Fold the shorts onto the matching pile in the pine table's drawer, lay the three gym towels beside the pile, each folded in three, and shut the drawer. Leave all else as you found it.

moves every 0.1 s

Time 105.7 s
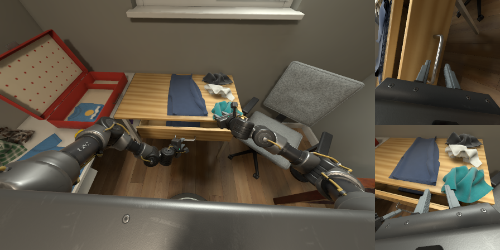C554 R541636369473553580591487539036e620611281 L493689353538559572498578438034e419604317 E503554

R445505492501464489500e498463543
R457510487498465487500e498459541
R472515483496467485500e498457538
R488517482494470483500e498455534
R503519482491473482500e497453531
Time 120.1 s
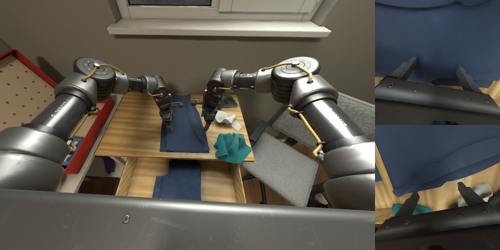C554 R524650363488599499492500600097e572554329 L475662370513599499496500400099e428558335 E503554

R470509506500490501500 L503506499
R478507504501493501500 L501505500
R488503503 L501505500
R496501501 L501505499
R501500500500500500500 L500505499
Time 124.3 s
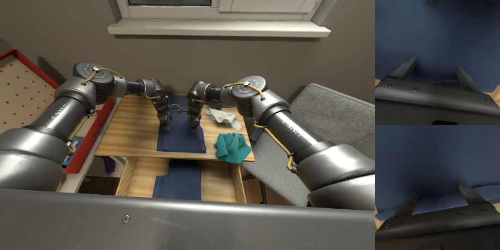C554 R505666366487599498480500598100e549566327 L471666370513599499496500400099e425560335 E503554

R519501499
R519501500
R520501500
R519501499
R519501499
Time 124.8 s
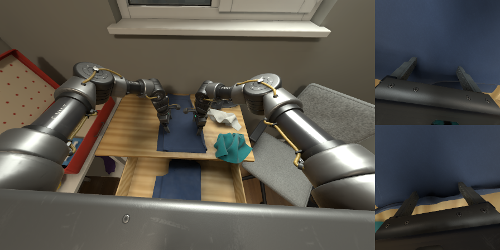C554 R514666365487599498480500598100e559565328 L471666370513599499496500400099e425560335 E503554

R519501499
R519501499
R520501500
R518501500
R518501500
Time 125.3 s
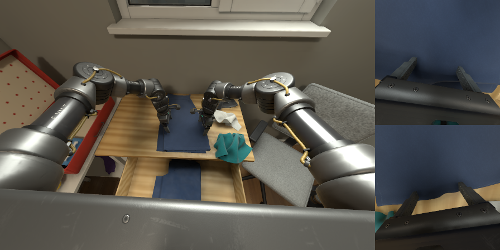C554 R524666365487599497480500598100e568564328 L470666370513599499496500400099e425560335 E503554

R517499499
R516494499
R514488499
R508482500e511483501
R503479500
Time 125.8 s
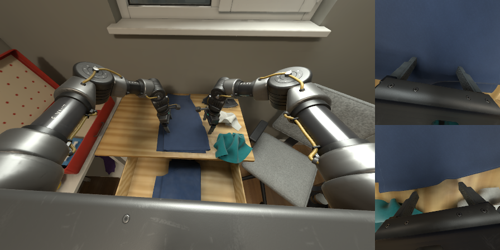C554 R530660365487599498479500598100e576560328 L470665370513599499496500400099e425560335 E503554

R500486500
hold
hold
hold
hold
R495500502500500500495 L499500500
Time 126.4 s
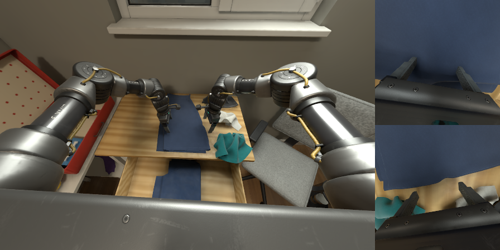C554 R530658365487599497480500598100e576557329 L470665370513599499496500400099e425560335 E503554

R491500505500500500484 L499496500
R485500508 L499493500e500491501
R482500510500500500475 L499491500500500500490
R480500511500504500500 L498492502
R481501514500508499492 L495495507500500501473
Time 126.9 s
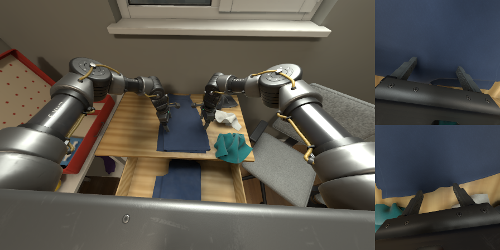C554 R523658369487599497481500598074e567559329 L470662370513599499496500400092e425557335 E503554

R481504516500511498500 L490498515
R481506518501512498492 L486499520500500502480
R485508514501512499500 L486500518
R490510509501511499500 L490501514
R497511505500507499500 L495505507500500501500
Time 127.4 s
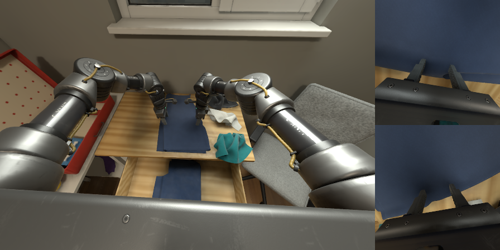C554 R515661376489599500502500600058e551565327 L464662378511599499496500400058e428558335 E503554

R499511501 L499508502
R500509501 L500508499
R500507500 L500506500
R500505500 L500505500
R500504500 L500505500e499508498
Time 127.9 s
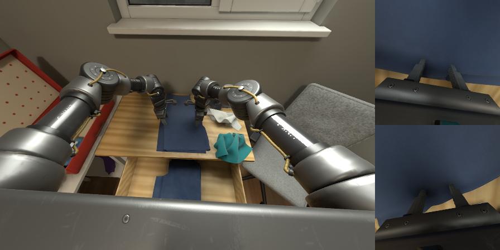C554 R515666377490599500504500600058e547569325 L464665379510599499496500400058e429561335 E503554

Le499507499
hold
L500503500
R500502500
hold
R500502500500500500490 L500503500500500500490
hold
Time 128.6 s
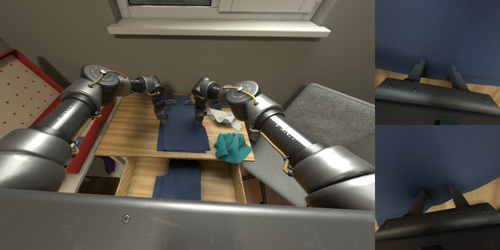C554 R515666377490599500504500600058e546570326 L464666379510599499496500400058e429562335 E503554

hold
hold
hold
hold
hold
hold
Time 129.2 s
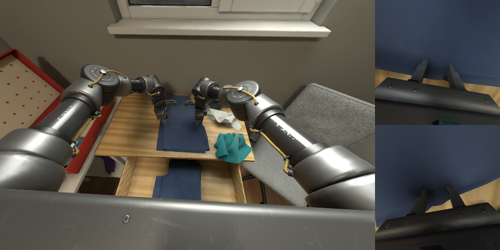C554 R515666377490599500504500600048e546570326 L464666379510600500496500400048e429562335 E503554

R500502500500500500490 L500503500500500500490
hold
hold
hold
hold
hold
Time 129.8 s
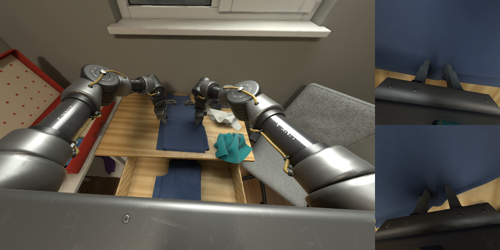C554 R515666377490599500504500600038e546570326 L464666379510600500496500400039e429562335 E503554

R500502500500500500490 L500503500500500500490
hold
hold
hold
hold
hold
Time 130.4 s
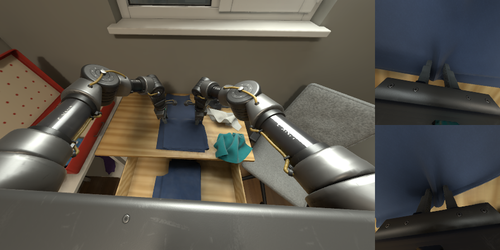C554 R515666377490599500504500600029e546570326 L464666379510600500496500400029e429562335 E503554

R500502500500500500490 L499503499500500500490
hold
hold
L500503500
R501502501500500500490 L500503500499500500490
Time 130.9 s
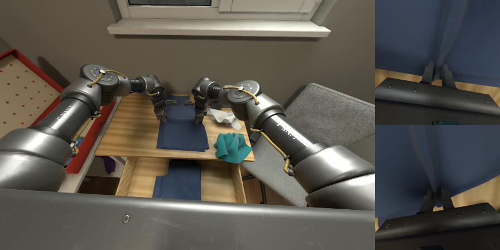C554 R515666377490599501504500600019e547570326 L464666379510600500496500400020e429562335 E503554

hold
hold
hold
R501502500500500500494 L500503500500500500493
L500503499500500500493
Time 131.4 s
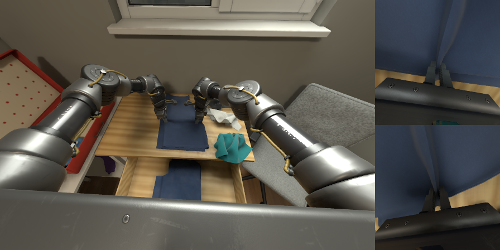C554 R515666377490599501504500600012e547570326 L464666379510600500496500400011e429562335 E503554

R500502500500500500494 L500503499500500500495
R500502500500500500494 L500503499499500500495
R501502500500500500494 L500503499499500500495
hold
hold
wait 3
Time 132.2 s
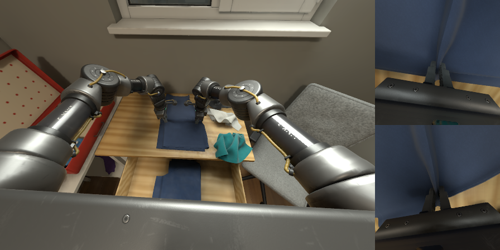C554 R515666377489599501504500600011e547569326 L464665379510600500496500400011e429562335 E503554

R500496501 L499498499
R500490501 L499491499
R500482500500500501500 L500483500
R500476499500500502500 L500477499
R499472499500500503500 L500473499
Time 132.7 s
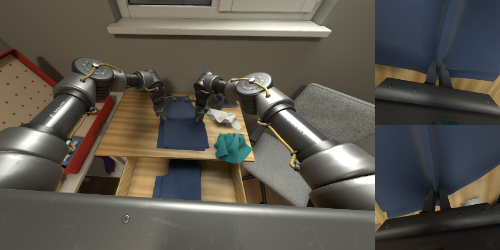C554 R515658376488599501504500600011e552564327 L464658379510599499496500400009e427557335 E503554

R498473498500500503500 L498473498
R496474497500500503500 L496474497
R493475494499500503500 L494475495
R491475493500500503500 L492476492
R490476491500500503500e512482502 L491476491
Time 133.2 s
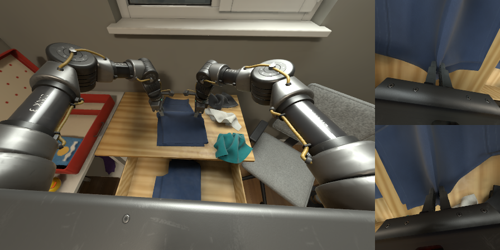C554 R511645374483598501504500600011e560555329 L461645376510600499496500400009e420548334 E503554

R491480491500500503500 L491480491
R493486493 L493486493
R496493496 L496493496
R498498499500500501500
hold
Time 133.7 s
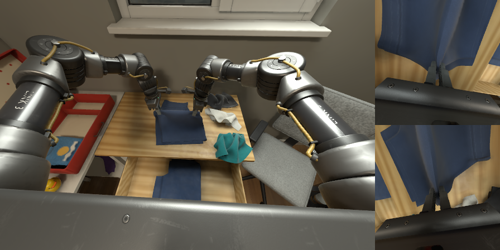C554 R509640372480598501504500600011e563551329 L458640374510600499496500400009e414543333 E503554

hold
hold
hold
hold
L500499500
R500497500e499496500 L500496500e500494500
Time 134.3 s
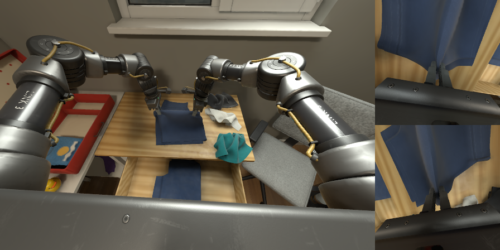C554 R509640372480598501504500600011e563551329 L458640374510600499496500400009e414543333 E503554

R500491500e499490501 L500491500e499489500
R500484499e500484500 L500484499e500483500
R500478499e500480500 L500479499e500479500
R500473500e500475500 L500473500e500474500
R501470500e500472500 L500470499e499472499
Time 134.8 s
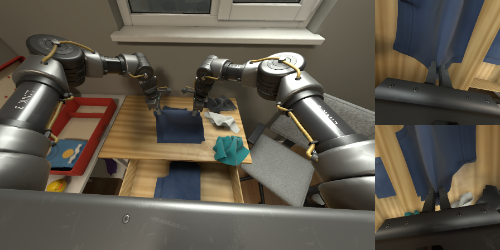C554 R509640372480598501504500600011e563552329 L459640374510600499496500400009e415544333 E503554

R500470499e501471500 L500469500e499471499
R500474499e500476500 L500475500e499475500
R500476499e500477500 L500477499e500477500
R501477500e500477500 L500478499e500477500
R501476500e500476500 L500475500e499476500
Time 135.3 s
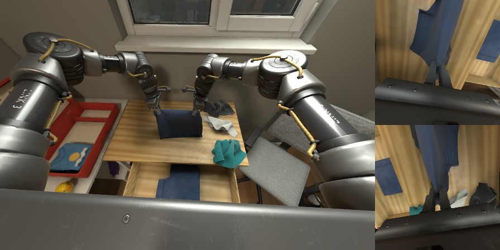C554 R509638372480598501504500600011e564551329 L458639374510600499496500400009e414543333 E503554

R501477500e499477500 L500476500e500477500
R500476500e499477500 L500476500e500476500
R500475500e500476500 L500476499e500475500
R500475499e500476500 L500475500e499475500
R500475499e500475500 L500475500e499476500
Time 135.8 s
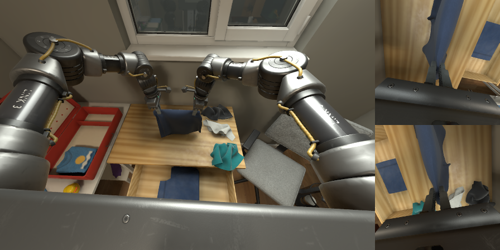C554 R509638372480598501504500600011e564551329 L458639374510599499496500400009e414543333 E503554

R500477499e499477500 L500477500e500477500
R500482500e498480500 L500482499e501480500
R500488500e499487500 L500488499e500486500
hold
L500499500
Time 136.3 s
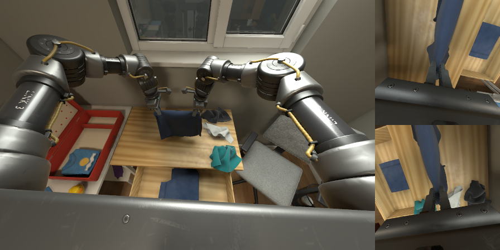C554 R509640372480598501504500600011e563551329 L458640374510600499496500400009e415543333 E503554

hold
hold
hold
hold
hold
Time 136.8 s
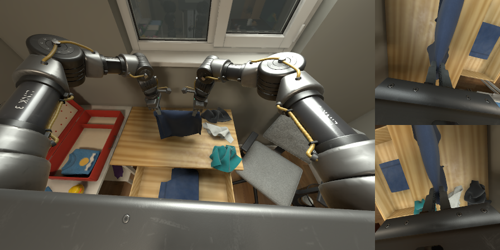C554 R509640372480598501504500600011e563551329 L458640374510600499496500400009e415543333 E503554

hold
hold
hold
hold
hold
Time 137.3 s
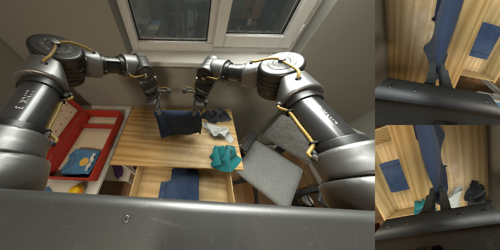C554 R509640372480598501504500600011e563551329 L458640374510600499496500400009e415542333 E503554

hold
hold
hold
hold
hold
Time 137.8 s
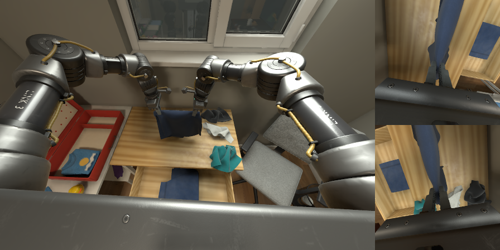C554 R509640372480598501504500600011e563551329 L458640374510600499496500400009e415542333 E503554

hold
hold
hold
hold
hold
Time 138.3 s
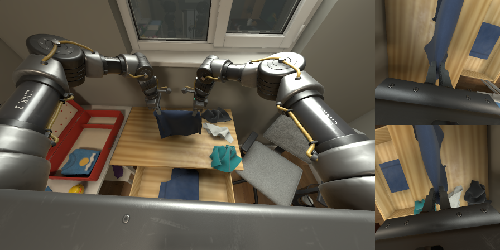C554 R509640372480598501504500600011e563551329 L458640374510600499496500400009e415542333 E503554

hold
hold
hold
hold
hold
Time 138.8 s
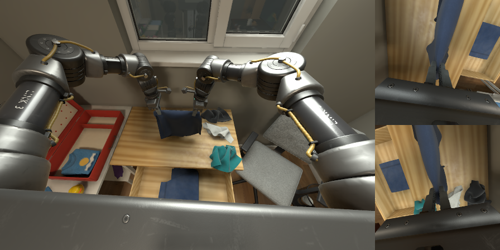C554 R509640372480598501504500600011e563551329 L458640374510600499496500400009e415542333 E503554

hold
hold
hold
hold
hold
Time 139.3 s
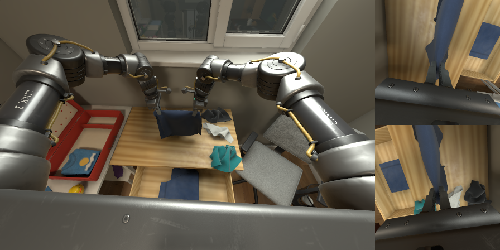C554 R509640372480598501504500600011e563551329 L458640374510600499496500400009e415542333 E503554

hold
hold
hold
hold
hold
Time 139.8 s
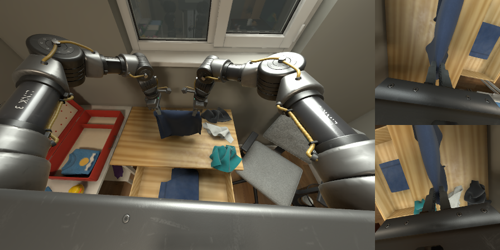C554 R509640372480598501504500600011e563551329 L458640374510600499496500400009e415542333 E503554

hold
hold
hold
B496500503
B486500511
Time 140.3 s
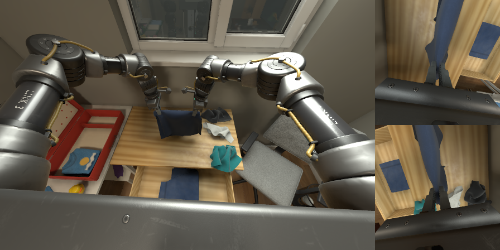C554 R509640371480598501504500600011e563551329 L458640374510600499496499400009e415542333 E503554

B472500520
B460499530
L497495490 B451498537
R497494490 B443498543
B439498543
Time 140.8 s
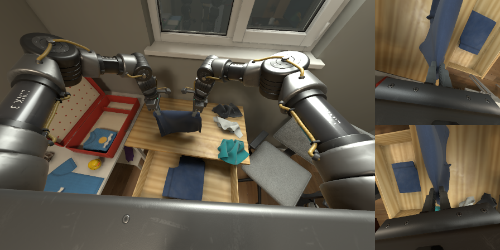C555 R508640369480598500504500600011e567550327 L458641371510599499496499400009e415542333 E503554

B438497545
L502498497 B439497545
L502501504 B443498540
B452499533
B461499528
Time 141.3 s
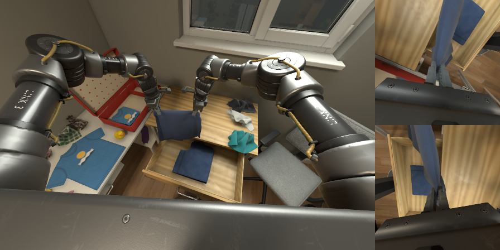C554 R509639372480598501504500600007e565551331 L458640374510599499496500400008e416543337 E503554

L502501504500500500500 B474499521
R501500500 B486500510
L501499500
hold
R503502504
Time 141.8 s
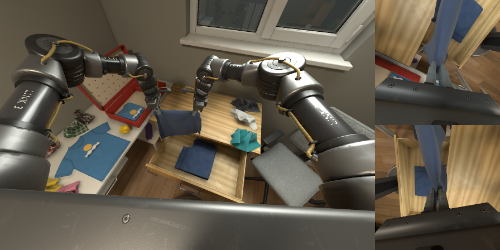C554 R509640372480598501504500600007e563551330 L459640374510599500496500400008e414543334 E503554

hold
hold
hold
hold
hold
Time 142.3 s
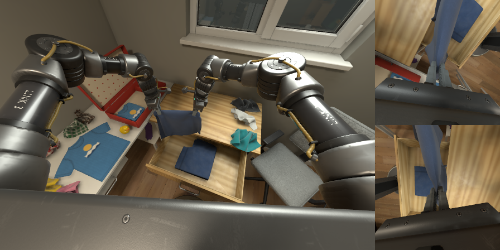C554 R509640372480598501504500600007e564551330 L459640374510599500496500400008e415543334 E503554

hold
hold
hold
R506499494502497499500 L506499489500497500500
R514499490504495499500 L515499478499494500500
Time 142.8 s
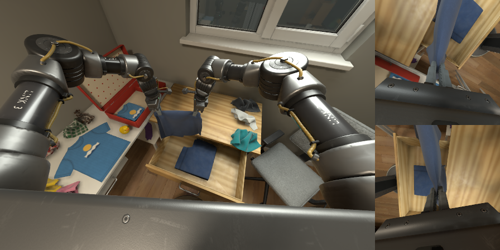C554 R510640371481598501503499600007e565550329 L459640373510599500498500400008e414542333 E503554

R523499487506492498500 L524500467499491500500
R526500485507489498500 L528499461498488500500
R524500484507487498500 L527499458498487500500
R517500486507487497500 L520499461498487500500
R509500488508487497500 L511500466498487499500e499502499
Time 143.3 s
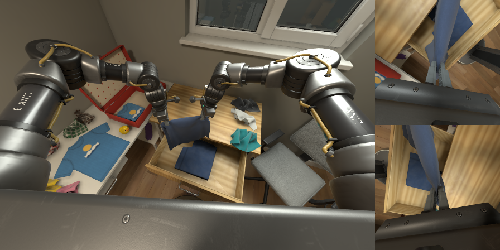C554 R520640364483598510484487598007e579548328 L471640354510599499518498402008e413545333 E503554

R504500490508488497500 L503500469497486499500
R499500493508488498500 L497500473497487500500
R494500495508488499500 L492500476496488500500
R488500497509488499500 L489500478496488500500
R482499499510488499500 L486500479496488500500
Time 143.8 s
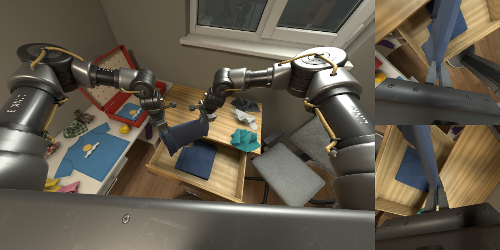C554 R517640361482596522461472588006e582547328 L470640340512599497542492410008e408546332 E503554

R475499501510488499500e483498503 L482500479496488500500
R470499503509489499500e478498503 L479500482496488500500
R463499505510489499500e472500503 L475500484496488500500
R459499507510489499500e468504503 L473499487496489501500
R463499507508490500500e472503502 L475499491496491501500
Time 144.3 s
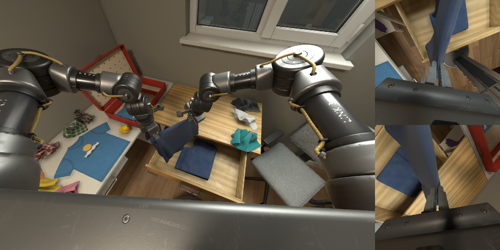C554 R502640362478592533445461574006e571547329 L460640332513599494558487420007e396547327 E503554

R471500506506493500500 L480500494497493500500
R484499504 L489500497
hold
hold
hold
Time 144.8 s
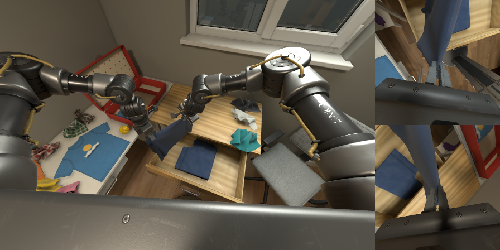C554 R494640364476590536441457568006e565548329 L455640331514599492563485424007e391548324 E503554

hold
hold
hold
hold
hold
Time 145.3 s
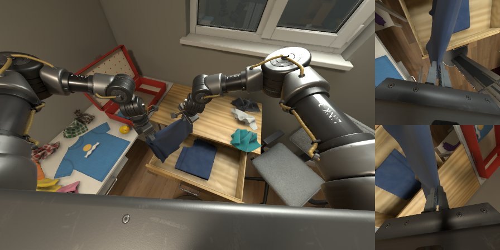C554 R494640364476590536441457568006e565548329 L455640331514599492563485424007e391548325 E503554

hold
hold
hold
hold
hold
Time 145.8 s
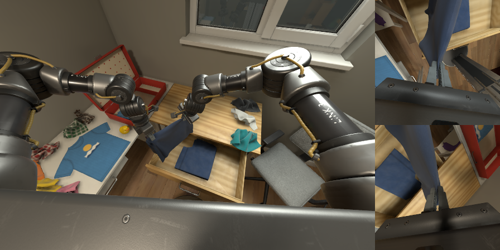C554 R494640364476590536441457568006e565548329 L455640331514599492563485424007e391548325 E503554

hold
hold
hold
hold
hold
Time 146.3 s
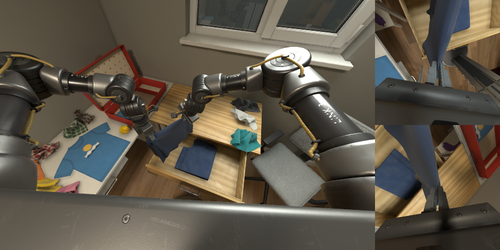C554 R494640364476590536441457568006e565548329 L455640331514599492563485424007e391548325 E503554

hold
hold
hold
hold
hold
